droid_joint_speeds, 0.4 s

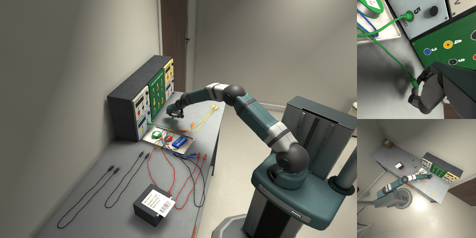R joints 94 60 64 14 -35, 3 -757 19, -36 -15 -92, 40 -92 -1, 2, tips 18 34 106, 19 57 107, 7 45 62. Torso joints 620. Base. Camera 789 153 857, -55 -60 -58, -74 67 0

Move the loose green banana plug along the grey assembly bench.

[0.14, 0.36, -0.70, 0.33, -0.01, 1.00, 0.001, 0.011, -0.005, 0.001, -0.010, -0.006, 0.000, 0.000, 0.000, 0.000, 0.000, 0.000, 0.000]
